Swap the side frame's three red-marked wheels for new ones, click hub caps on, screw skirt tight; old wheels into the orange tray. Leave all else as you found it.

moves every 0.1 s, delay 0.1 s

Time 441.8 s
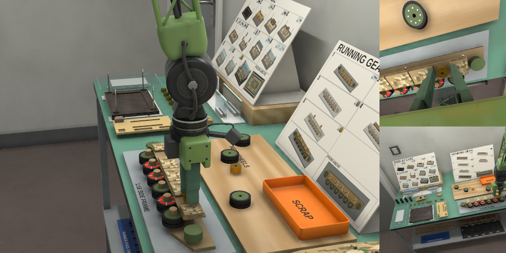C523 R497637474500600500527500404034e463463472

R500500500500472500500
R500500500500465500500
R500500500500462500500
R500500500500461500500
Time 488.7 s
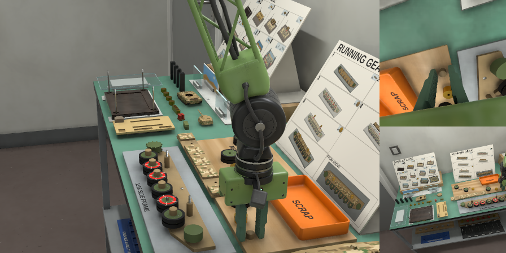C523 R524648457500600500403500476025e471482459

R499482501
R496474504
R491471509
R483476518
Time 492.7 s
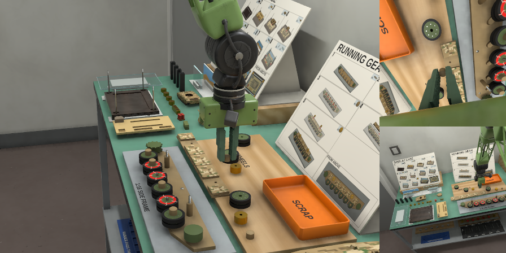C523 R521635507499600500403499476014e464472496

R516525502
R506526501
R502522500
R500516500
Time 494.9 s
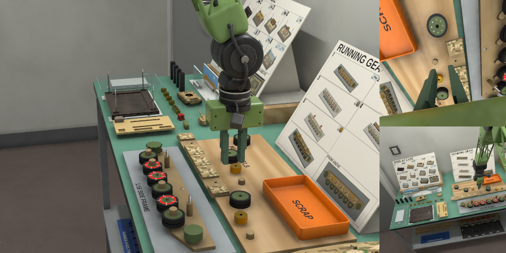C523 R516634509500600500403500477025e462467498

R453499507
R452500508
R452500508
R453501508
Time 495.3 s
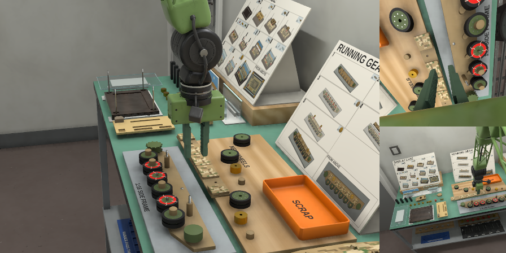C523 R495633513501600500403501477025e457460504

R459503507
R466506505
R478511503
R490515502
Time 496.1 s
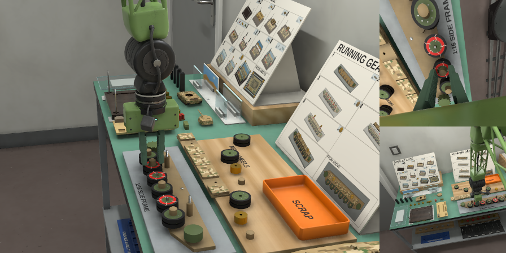C523 R477640516500600500403500477025e457463510

hold
R500500500500500500475
hold
hold
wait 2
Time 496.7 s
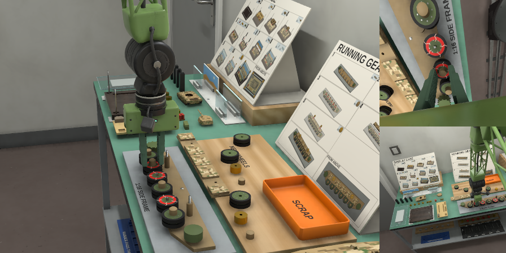C523 R477640516500600500403500477025e457463510

hold
hold
hold
hold
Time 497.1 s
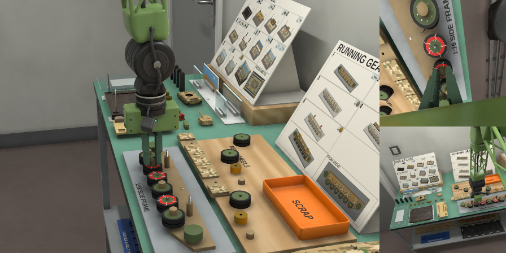C523 R477640516500600500403500477014e457463510

R500495500
R500488500
R505484504
R511485510
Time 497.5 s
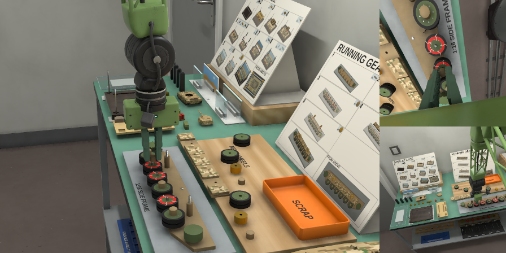C523 R478636517500600500403500477014e455460510

R521490519
R529494527
R535498532
R537500534
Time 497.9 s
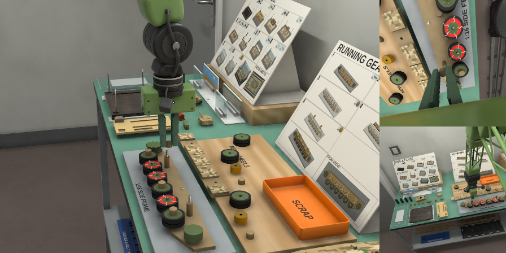C523 R490633527500600499403499477014e454461515

R538500534
R537500535
R536503534
R535507532501500499500
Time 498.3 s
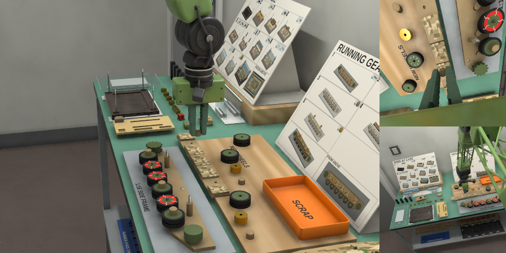C523 R506633543500600499403499477014e455469522

R527517525
R518525517
R509527508
R503524502
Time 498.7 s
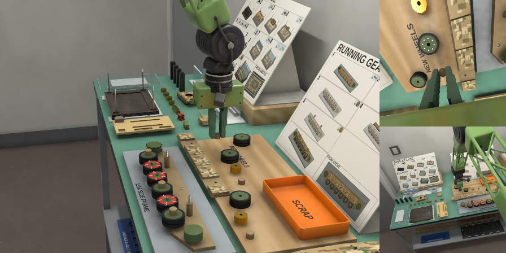C523 R515641550500600500403500477014e458479526

R501517500
R500511500
R500505500
hold
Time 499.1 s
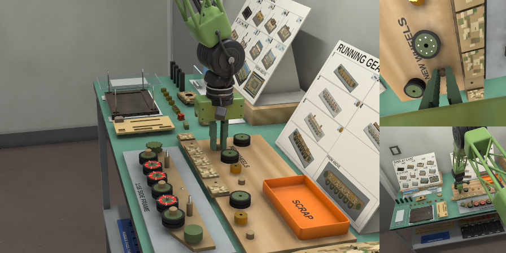C523 R515648551500600500403500477014e460486528

hold
R500500499500500500511
hold
R500500500
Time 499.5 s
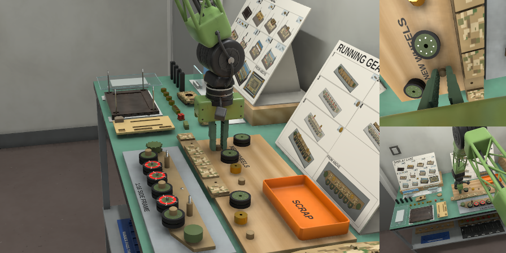C523 R515648550500600500403500477025e460486527

hold
R500499500
R500495500
R500491500
R500492500
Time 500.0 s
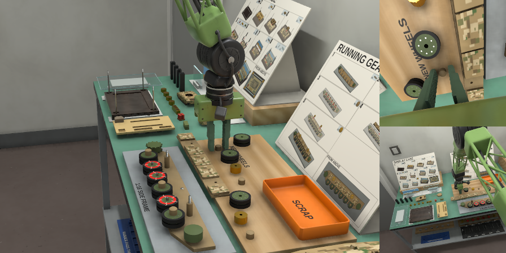C523 R515647551500600500403500477025e459484527

R500495500
hold
hold
hold
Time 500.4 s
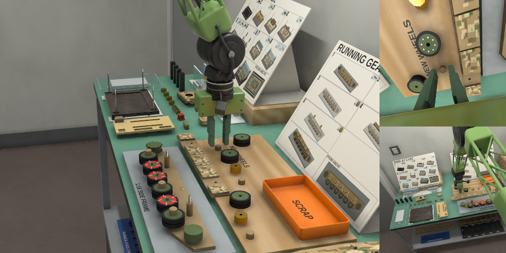C523 R515644551500600500403500477025e459483527

R500492500500500500528
R499483499
R494476494
R487474488
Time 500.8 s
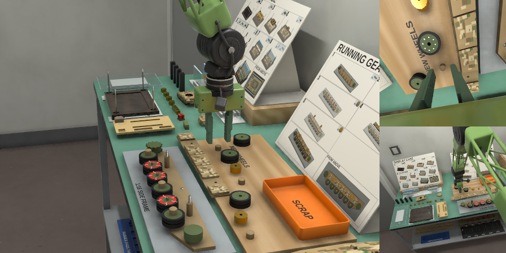C523 R515640550500600500403500477048e457477526

R477480479
R469488472
R464495467
R462498466
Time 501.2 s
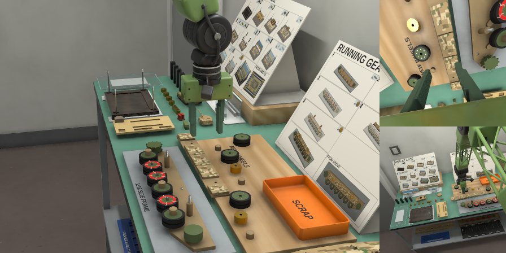C523 R504632540501600501403501477053e454465520

R462499465
R463501465
R464502467
R467504470
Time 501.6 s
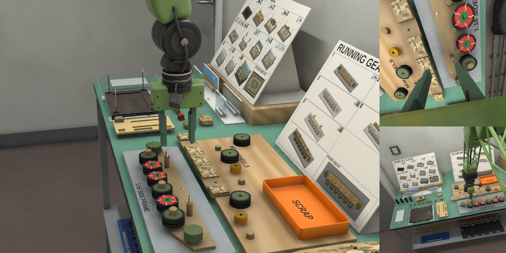C523 R487632525501600501403501477053e453458512

R475509477
R484515486
R492519493
R498520498
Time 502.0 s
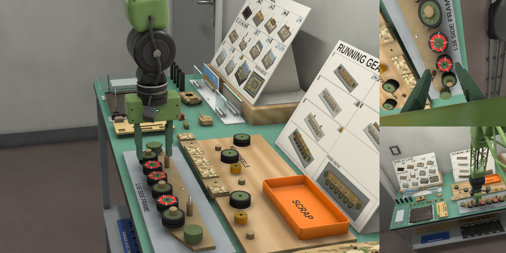C523 R477637516501600500403501477053e456461509

R500515500
R500509500
R501503500
hold
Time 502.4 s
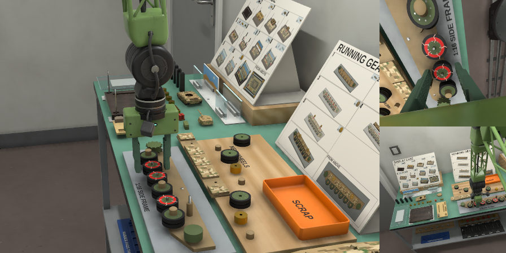C523 R477643516500600500403500477053e458466510

hold
hold
R500500500500500500460
R500500500500500500460
R500500500500500500460
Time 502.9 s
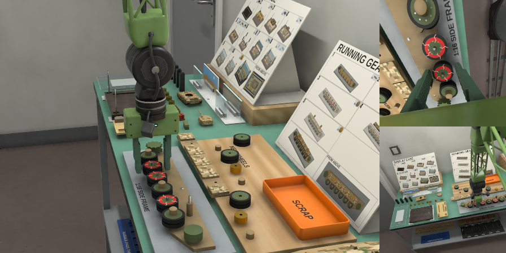C523 R477643516500600500403500477045e458466510

R500500500500500500490
R500500500500500500490
R500500500500500500490
R500497500
R500491500
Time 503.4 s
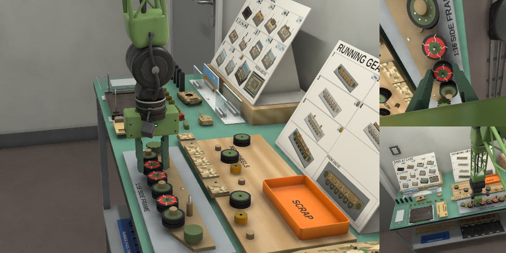C523 R477643516500600500403500477042e458465510

R500486500
R500484500
R502484500
R506482498
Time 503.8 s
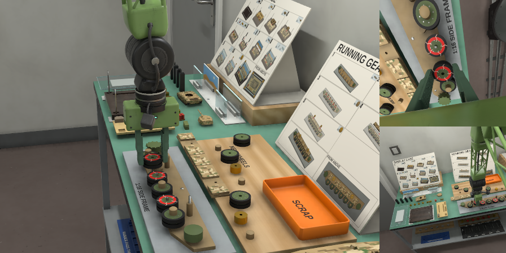C523 R477637516500600500403500477042e455459509

R517485494
R532491489
R543496486
R548498485
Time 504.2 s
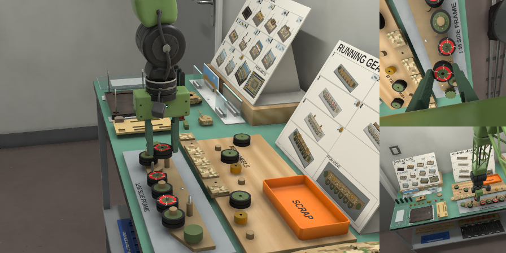C523 R488631512500600500403500477042e456458502

R550499484
R551501483
R550500483
R550500484
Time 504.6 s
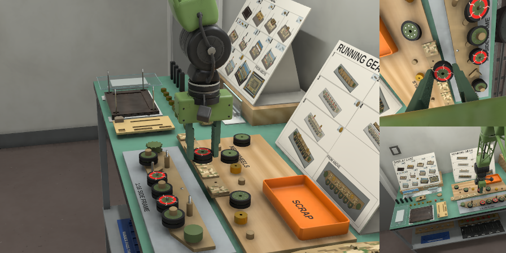C523 R510631505500600500403500477042e461464494

R550500484
R550500484
R550502484
R549504484
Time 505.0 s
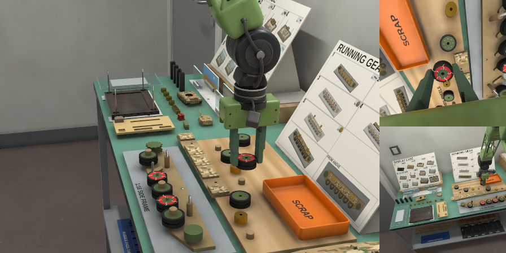C523 R532631498500600500403500477042e467475487

R541511486
R529519491
R517525496
R507526498
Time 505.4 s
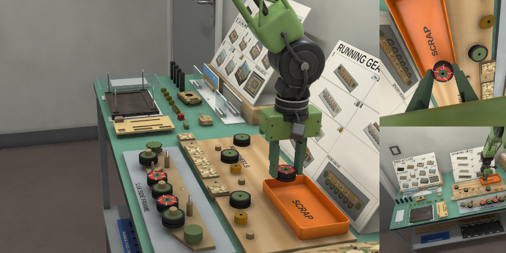C523 R548637492500600500403500477042e472488483

R501520499
R499513500
R499506500
hold
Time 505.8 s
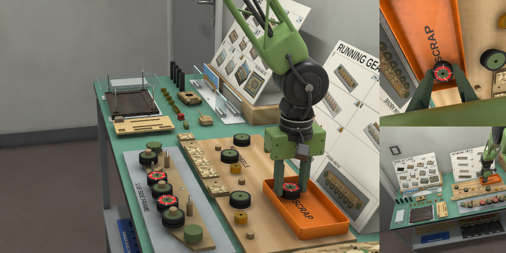C523 R549645492500600500403500477042e474493483

hold
hold
R500501500500500501511
hold
R500500500
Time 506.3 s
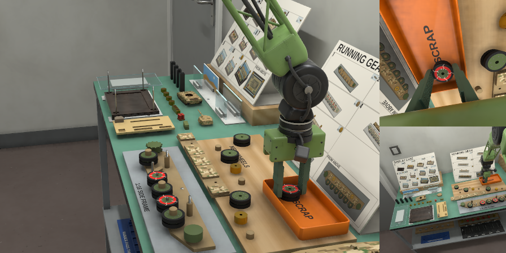C523 R548645492500600500403500477050e474494483

hold
R500495500
R500489500
R497483500
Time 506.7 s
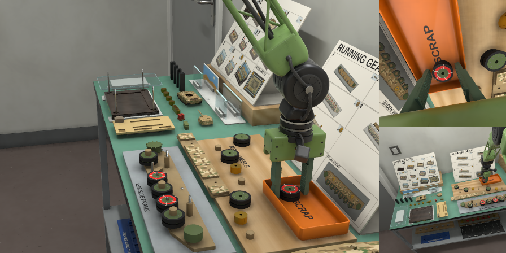C523 R549643492499600500403500477053e473492483

R492481499
R482484496
R468490493
R459496491
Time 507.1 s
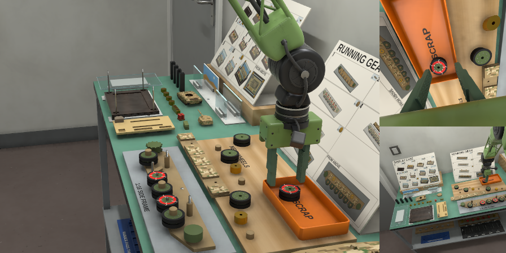C523 R542636491500600500403500477053e470481482

R455501490
R461505492
R473509494
R485510497
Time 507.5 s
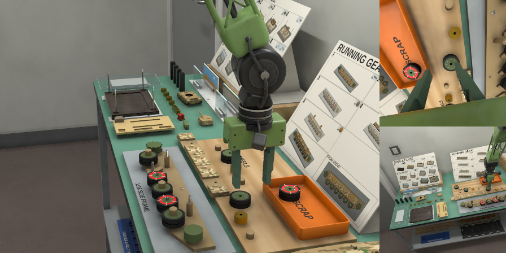C523 R525637487500600500403500477053e468474481

R493509499
R498505500500499500500
R500502500
hold
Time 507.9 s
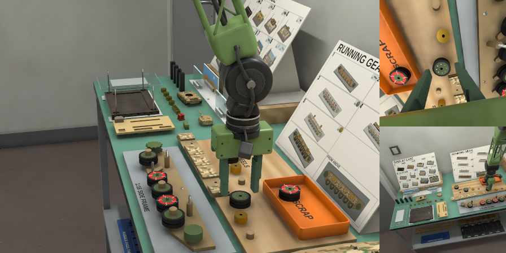C523 R522641487500600500403500476053e468475481

hold
R501504500
R501509500
R501511500
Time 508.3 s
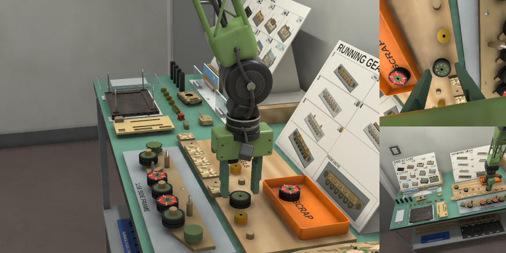C523 R522643487500600500403500476053e469477481

R500509500
R500506500
R500505500
hold
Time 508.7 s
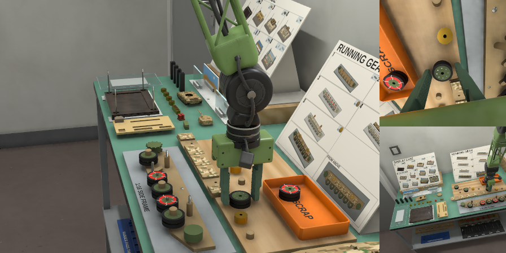C523 R522646487500600500403500476053e470480481

hold
hold
R500500500499500500460
R500500500499500500460
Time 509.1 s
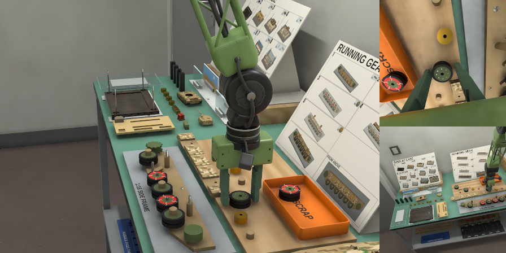C523 R522646486500600500403500476051e470480481

R500500500500501500460
R500500499500500500460
R500500500500500500490
R500500500500500500490
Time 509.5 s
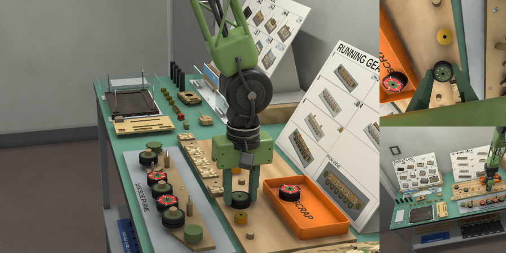C523 R522646487500600500403500477042e470480481

R500496500500500500490
R500489500
R498480501
R496473502
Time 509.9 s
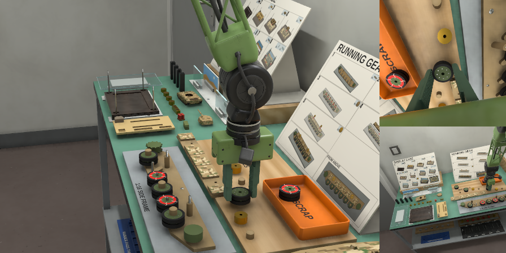C523 R522641487500600500403500477042e468476481

R489472507
R478478514
R469486520
R463494524
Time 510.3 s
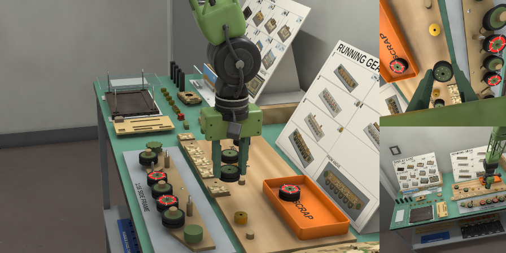C523 R515632491500600500403500477042e464467484

R461498526
R459500526
R459500526
R460499526
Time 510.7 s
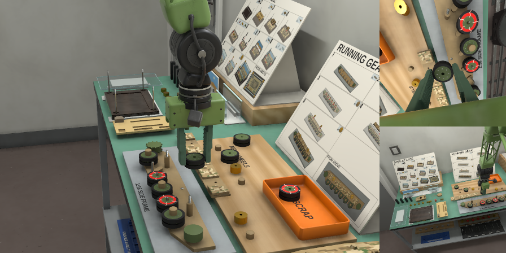C523 R495631504500600500403500477042e458458496

R461501525
R463503524
R471506519
R481509512
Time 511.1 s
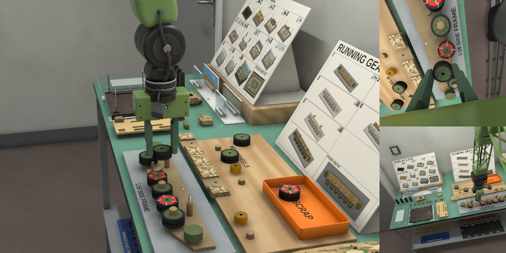C523 R480632514500600499403500477042e454456507

R490509506
R496507503
R499505501
hold
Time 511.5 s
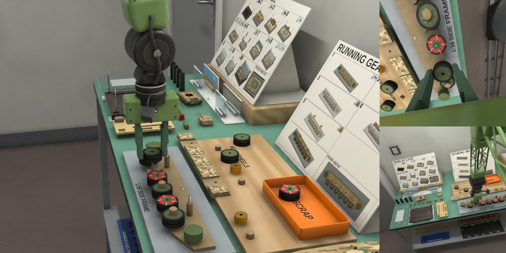C523 R477636516500600500403500477042e455459509

hold
hold
hold
R500501499
R500502499
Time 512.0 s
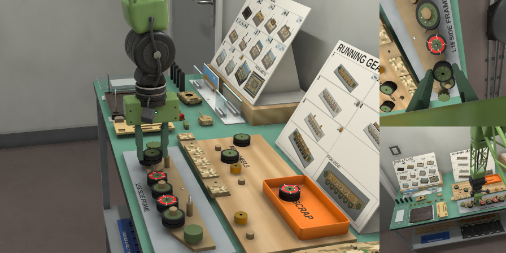C523 R477636516500600500403500477042e455459509

R500504500
R500505500
R500505500
R500505500
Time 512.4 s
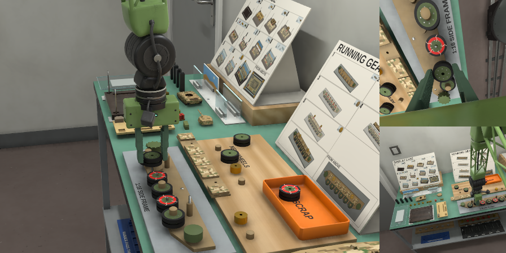C523 R477638516500600500403500477042e456461509

R500505500
R500505500
R500506500
R500506500
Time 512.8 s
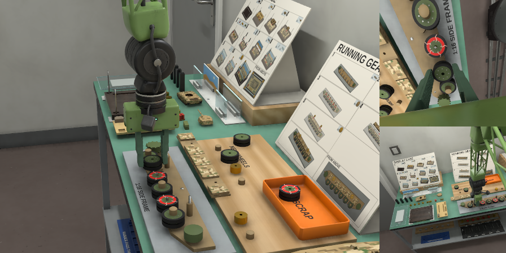C523 R477640516500600500403500477042e457463510

R500505500
R500505500
R500505500
R500504500
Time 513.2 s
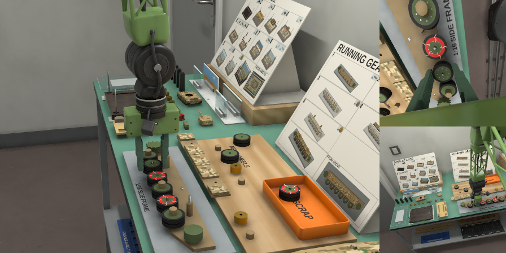C523 R477643516500600500403500477042e458465510

hold
hold
R500501500500500500511
hold
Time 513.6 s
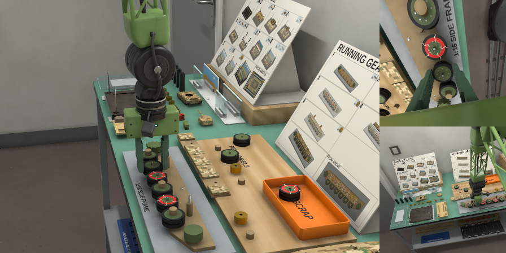C523 R477643516500600500403500477042e458466510

hold
hold
R500495500
R501488500
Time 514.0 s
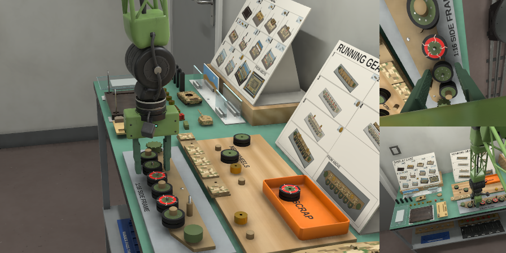C523 R477642516500600500403500477053e458465510

R501481499
R500476497
R502479488
R506488475
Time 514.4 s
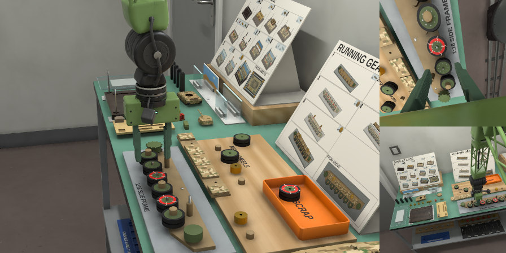C523 R478633513500600500403500477053e454457507

R507501471
R506511477
R503518487
R501522495
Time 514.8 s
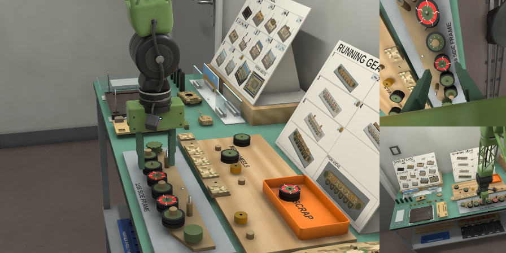C523 R480637503500600500403500477053e458460499

R500518499
R500511500
R500506500
hold
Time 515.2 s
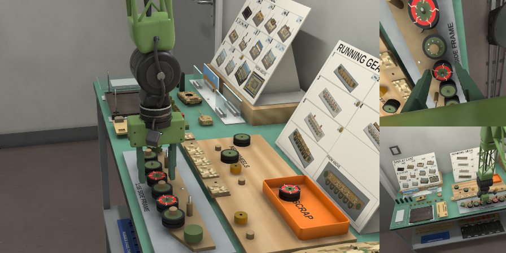C523 R480643503500600500403500477053e461465499

hold
hold
R501500500500500500460
R500500500500500500460
R500500500500500500460
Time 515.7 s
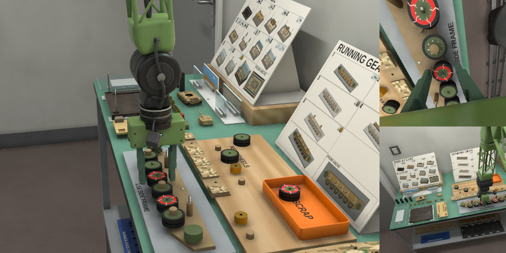C523 R480643503500600500403500477045e461465499

R500500500500500500460
R500500500500500500490
R500500500500500500490
R500497500500500500490
R500491500
